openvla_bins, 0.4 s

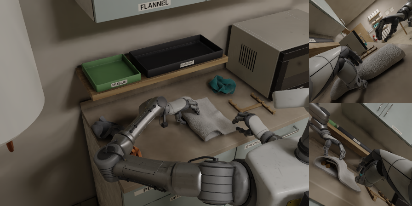R 368 98 1405, -39 7 92, -31 -95 -6, 16, tips 16 34 134, 25 66 135, 7 66 135, -11 67 132. L 168 67 1484, 50 51 70, -74 67 4, 61, tips 12 -13 134, 24 -90 136, 7 -90 136, -11 -89 132. Base. Camera 996, -1 -80 -61

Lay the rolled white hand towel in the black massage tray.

128 128 128 128 128 128 38 128 128 128 128 128 128 128 128 128 128 128 128 128 126 128 128 128 128 161 128 130 128 128 126 128 128 126 128 128 126 128 128 128 128
